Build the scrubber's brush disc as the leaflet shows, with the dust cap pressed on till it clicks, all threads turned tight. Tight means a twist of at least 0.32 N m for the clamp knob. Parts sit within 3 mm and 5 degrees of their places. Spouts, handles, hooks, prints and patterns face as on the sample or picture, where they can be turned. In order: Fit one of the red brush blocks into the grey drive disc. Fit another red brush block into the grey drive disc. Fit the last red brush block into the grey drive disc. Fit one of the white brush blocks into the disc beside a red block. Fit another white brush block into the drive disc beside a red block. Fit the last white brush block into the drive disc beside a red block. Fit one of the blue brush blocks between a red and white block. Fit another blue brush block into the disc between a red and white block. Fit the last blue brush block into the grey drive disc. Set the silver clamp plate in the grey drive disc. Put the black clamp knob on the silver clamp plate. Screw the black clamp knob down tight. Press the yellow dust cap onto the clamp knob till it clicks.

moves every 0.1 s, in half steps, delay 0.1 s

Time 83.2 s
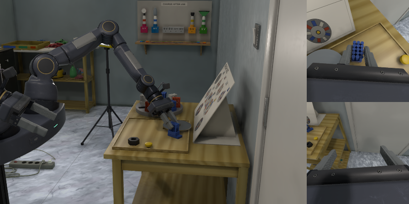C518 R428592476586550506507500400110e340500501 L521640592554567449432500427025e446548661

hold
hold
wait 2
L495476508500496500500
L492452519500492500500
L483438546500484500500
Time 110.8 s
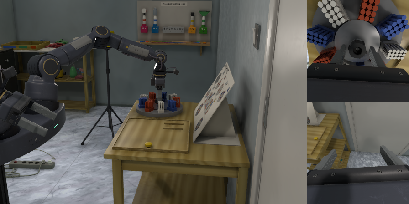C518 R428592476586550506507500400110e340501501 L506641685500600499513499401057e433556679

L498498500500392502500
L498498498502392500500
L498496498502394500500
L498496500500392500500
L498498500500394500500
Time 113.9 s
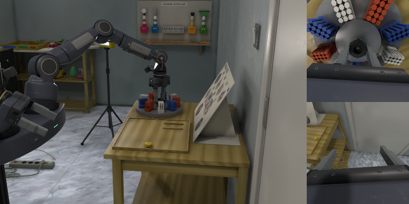C518 R428592476586550506507500400110e340501501 L506640685500600499574501567041e436549673

L498498500498610500500
L498498500498610498500
L498498500498608498500
L498498500498606498500
L498498500498610498500
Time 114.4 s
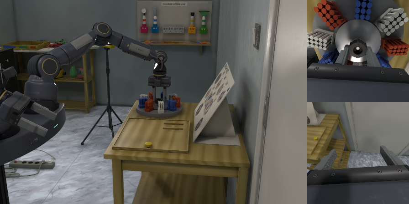C518 R428592476586550506507500400110e340501501 L506640685499600500593501464041e434552676

L500500498498608498500
L500500498498606498500
L500500498496608498500
L500500498496608500500
L500500498496608500500
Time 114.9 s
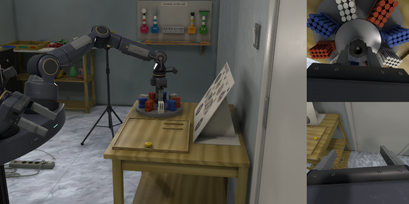C518 R428592476586550506507500400110e340501501 L506641686499600500520501402041e433556679

L500500498496608500500
L500500498496606500500
L500500496496610500500
L500500496496610500500
L500500496496608500500
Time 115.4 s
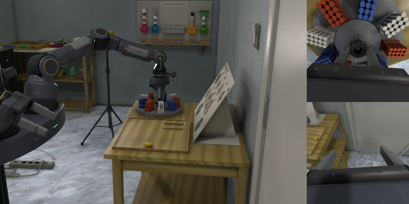C518 R428592476586550506507500400110e340501501 L506641686500600501428501431041e431559682

L498500496496608502500
L498500496496608502500
L498500496496608502500
L498500496498608502500
L498500496498610502500
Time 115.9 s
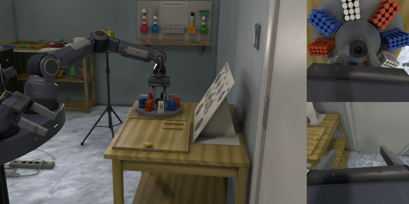C518 R428592476586550506507500400110e340501501 L506641686500600500401500513041e430562684

L498500496498608502500
L496500496498610502500
L496500496498600502516
L496500496498564502500
L496500496498524502500
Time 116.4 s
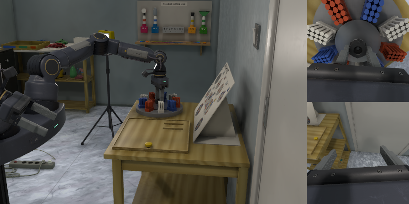C518 R428592476586550506507500400110e340501501 L506641686500600500456500590041e430565685

hold
hold
L498498500500500500500
hold
hold
hold
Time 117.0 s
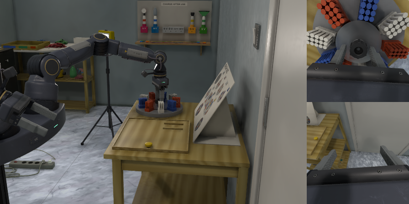C518 R428592476586550506507500400110e340501501 L506641685500600499467501594057e430566685

L498498500500454500500
L498498500500410500500
L498496498500392502500
L498498498500392502500
L498498500500392500500
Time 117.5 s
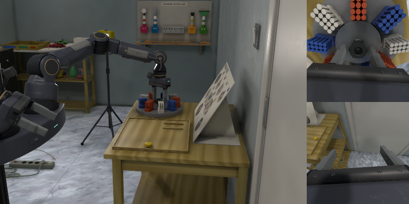C518 R428592476586550506507500400110e340501501 L506641685499600499418500557057e430565684

L498498500502390500500
L496496498502394502500
L498496498500392500500
L498498500500394500500
L498498500500394500500
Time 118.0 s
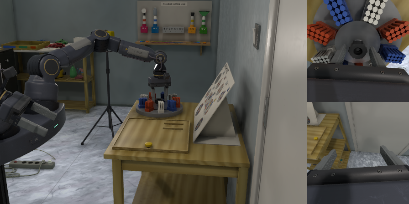C518 R428592476586550506507500400110e340501501 L506641685500600499405499470057e431561683

L498496500500392500500
L498496498500394500500
L498498500502390502500
L498498500502394502500
L498498500500394500500
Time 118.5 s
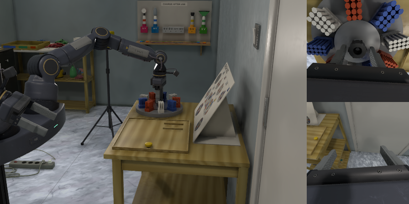C518 R428592476586550506507500400110e340501501 L506641686499600499484499401057e432558681

L498496498500392500500
L498498498500392500500
L498498500502390500500
L498498500502392502500
L498496500500394502500
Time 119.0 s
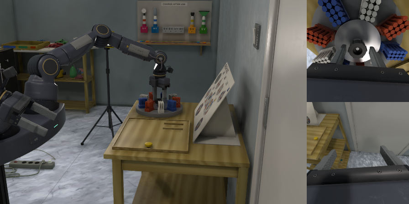C518 R428592476586550506507500400110e340501501 L506641685500600499575500434057e433554678

L498496500500392500500
L498498498500392500500
L498498498500392500500
L498498500500390502500
L498496500502392502500
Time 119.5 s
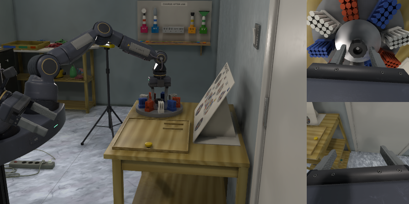C518 R428592476586550506507500400110e340501501 L506641685500600499596500528057e435551675

L498498500502400502500
L498498498500436500500
L498498500500478500500
L496498500500496500500
L496498498500500500460
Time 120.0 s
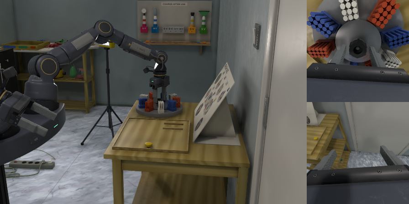C518 R428592476586550506507500400110e340501501 L506641686499600499564501576057e436549672

L498498500500500500460
L498498500500500500460
L498498500500502500460
L498498498500502500460
L498498498500500500490
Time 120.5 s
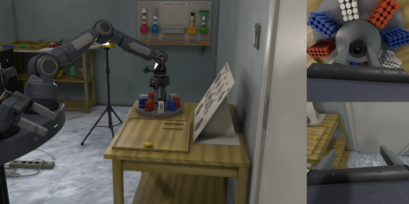C518 R428592476586550506507500400110e340501501 L506641686499600499565501576041e436549673

L498498498500500500490
L498498498500500500490
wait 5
L498498498500544500500
L498498498500590498500
L498498498498608498500
L498498498498608498500
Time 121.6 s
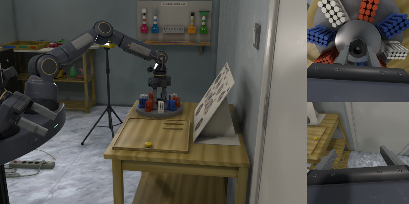C518 R428592476586550506507500400110e340501501 L506641685499600499590501543041e436550674

L498498498498608498500
L498498498498608498500
L498498498498608498500
L498498498496606498500
L498498498496606498500
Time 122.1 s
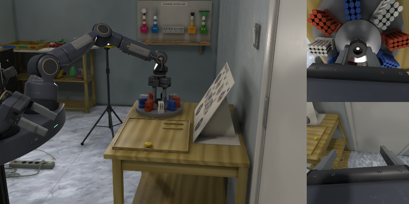C518 R428592476586550506507500400110e340501501 L506641686499600500585501447041e434553677

L500498498496608498500
L500498498496608500500
L500500498496608500500
L500500498496608500500
L500500498496610500500
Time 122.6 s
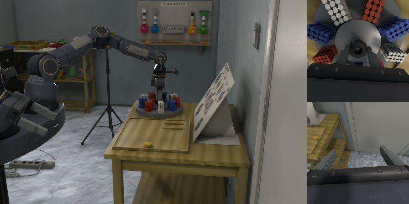C518 R428592476586550506507500400110e340501501 L506641686500600501501501400041e432557680

L498500498496610500500
L498500496496610502500
L498500496496608502500
L498500496496608502500
L498500496496606502500
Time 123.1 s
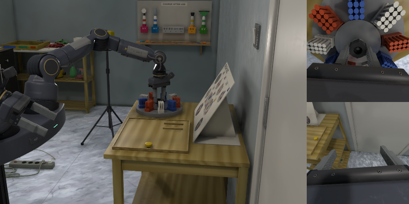C518 R428592476586550506507500400110e340501501 L506641686501600501421501439041e431560682

L498500496496610502500
L498500496498610504500
L498500496498606504500
L498500496498608502500
L498500496498608502500
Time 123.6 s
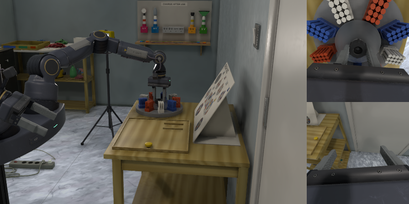C518 R428592476586550506507500400110e340501501 L506641686501600500406501533041e430563684

L498500496500610502500
L496500496500602502516
L496500496500562502500
L496500498500524502500
hold
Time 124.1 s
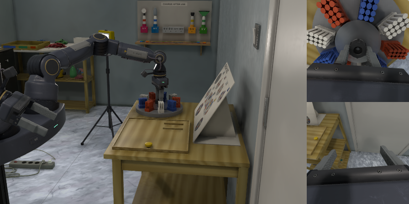C518 R428592476586550506507500400110e340501501 L506641685500600499466501594048e429566685

L498498500
hold
hold
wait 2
L498498500500454500500
L498498500500406500500
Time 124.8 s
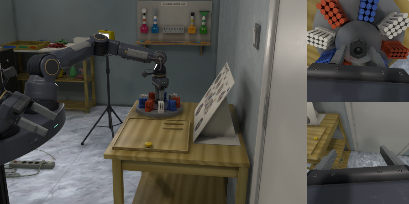C518 R428592476586550506507500400110e340501501 L506641685500600499466501594057e430566685

L498496498502388500500
L498496498502388502500
L498498500500388502500
L498498500500388500500
L498498500500388500500
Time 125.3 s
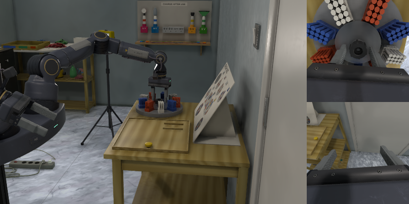C518 R428592476586550506507500400110e340501501 L506641685499600499403499526057e431564684

L498496500500388500500
L498498498500388500500
L496498498500388500500
L498498500502388502500
L498496500502388502500
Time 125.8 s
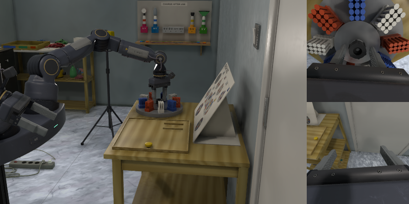C518 R428592476586550506507500400110e340501501 L506641685500600499429499429057e431560682

L498498498500386500500
L498498498500388500500
L498496500500388500500
L498496500502386500500
L498498500502386502500
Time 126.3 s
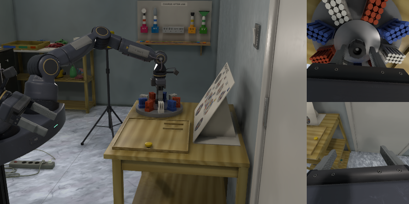C518 R428592476586550506507500400110e340501501 L506641685500600499525499403057e433557680

L498498498500388502500
L498496500500388500500
L498498500500396500500
L498498500500432500500
hold
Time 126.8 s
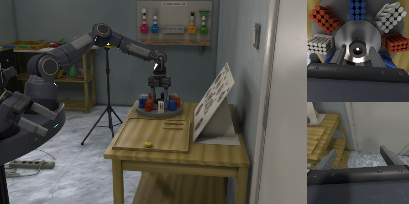C518 R428592476586550506507500400110e340501501 L506641685500600499596500472057e434553677

hold
L498498498500500500460
L498498498500500500460
L498498500500500500460
hold
L498498500500500500460
